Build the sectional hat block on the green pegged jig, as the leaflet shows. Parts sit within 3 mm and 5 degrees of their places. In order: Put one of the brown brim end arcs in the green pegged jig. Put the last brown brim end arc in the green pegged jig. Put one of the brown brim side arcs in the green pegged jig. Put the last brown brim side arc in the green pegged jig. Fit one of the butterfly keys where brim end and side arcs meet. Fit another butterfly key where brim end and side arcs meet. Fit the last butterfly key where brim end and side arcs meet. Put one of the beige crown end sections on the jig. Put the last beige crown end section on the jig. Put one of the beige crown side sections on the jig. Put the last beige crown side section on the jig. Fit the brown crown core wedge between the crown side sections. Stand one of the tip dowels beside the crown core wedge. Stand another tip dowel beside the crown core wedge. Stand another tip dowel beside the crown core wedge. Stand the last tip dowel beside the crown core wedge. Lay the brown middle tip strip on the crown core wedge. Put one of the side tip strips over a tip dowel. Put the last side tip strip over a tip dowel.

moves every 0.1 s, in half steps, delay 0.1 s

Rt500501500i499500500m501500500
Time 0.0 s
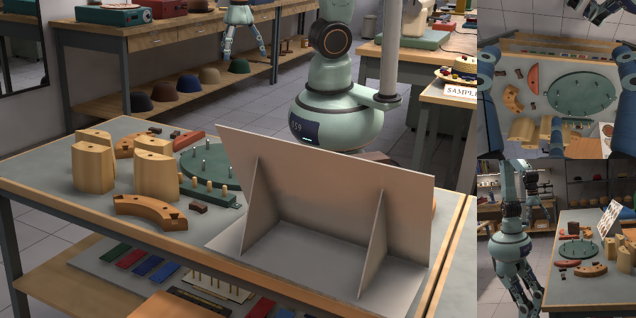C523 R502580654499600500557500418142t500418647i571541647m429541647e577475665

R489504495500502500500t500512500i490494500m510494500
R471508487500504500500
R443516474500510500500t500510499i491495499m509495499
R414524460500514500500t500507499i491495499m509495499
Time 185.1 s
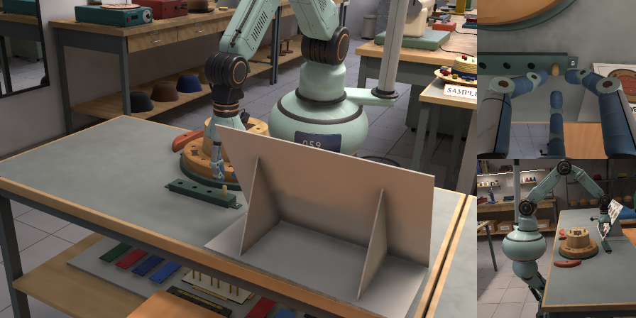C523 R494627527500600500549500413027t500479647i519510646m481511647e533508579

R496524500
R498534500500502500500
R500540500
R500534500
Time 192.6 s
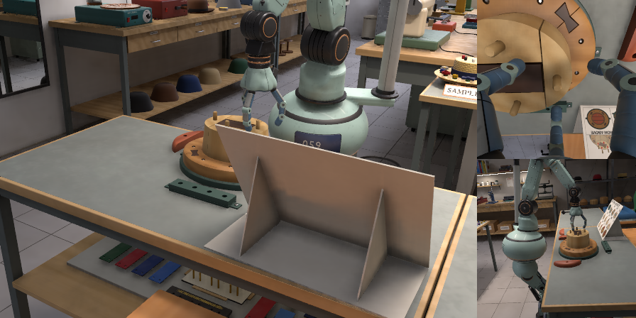C523 R516609573502600499550498413088t500448646i545526646m455526646e553480613

R519468494500494500500
R552468484502484500500
R583486473502476500500
R604512465500470500500
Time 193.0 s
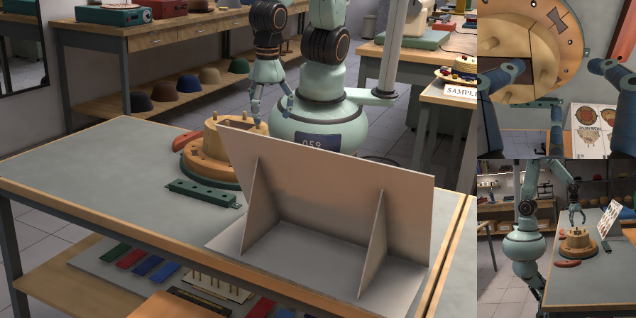C523 R526604570501600500558499419088t500448646i545526646m455526646e560478618

R611534464500468500500
R611546464500468500500
R606556465500468500500
R604566467500468500500
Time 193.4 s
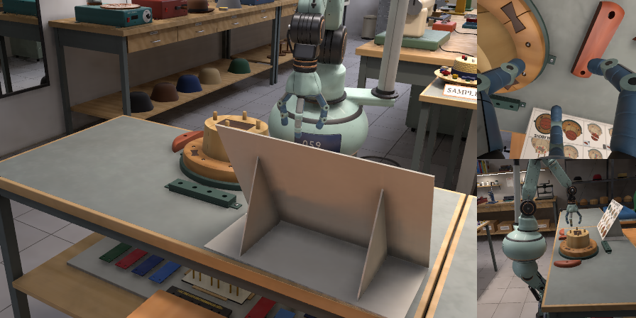C523 R546611563500600500574500433088t500448646i545526646m455526646e562479614

R592574470500472500500
R575580476498478498500
R552572484498486498500
R527556491498492498500
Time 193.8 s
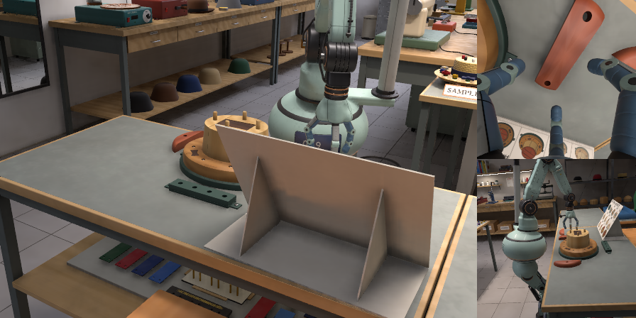C523 R565628556499600501586501449088t500448646i545526646m455526646e566488594

R510534497
R502514502
R500504502
hold
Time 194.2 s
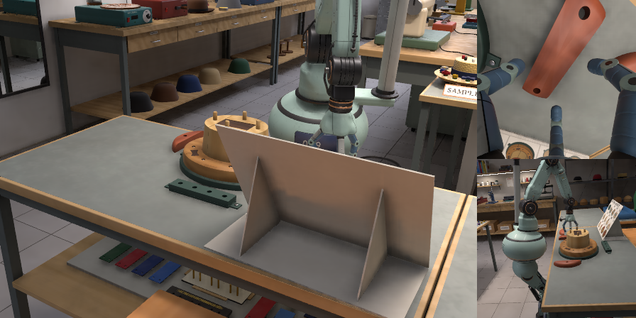C523 R566633556500600500587500450088t500448646i545526646m455526646e566490589

hold
R500512498
R498526498
R498538498
